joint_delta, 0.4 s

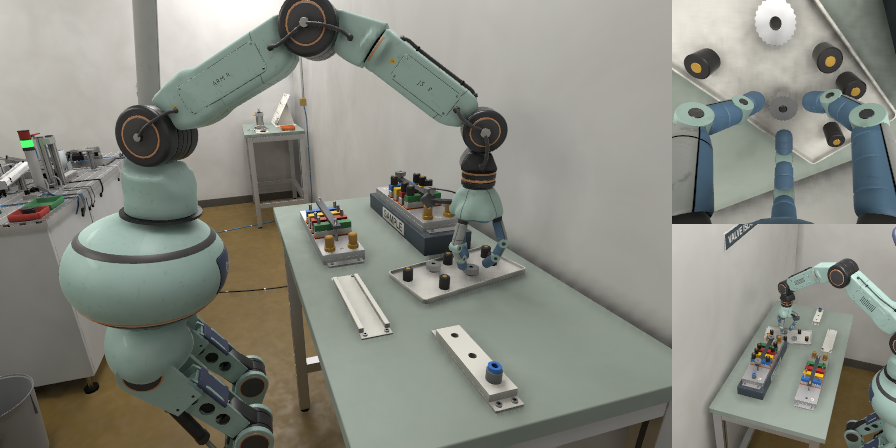R joints 25 49 71 4 53 -52, 544 -262 38, 0 0 -100, 91 42 0, 39, tips 0 -28 146, 24 14 146, -24 14 146. Torso joints 267. Base. Camera 125 -886 390, 22 91 -35, 97 -25 -4

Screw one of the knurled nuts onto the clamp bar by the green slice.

R500511499501490498501t500500500i500500500m500500500 B500500500
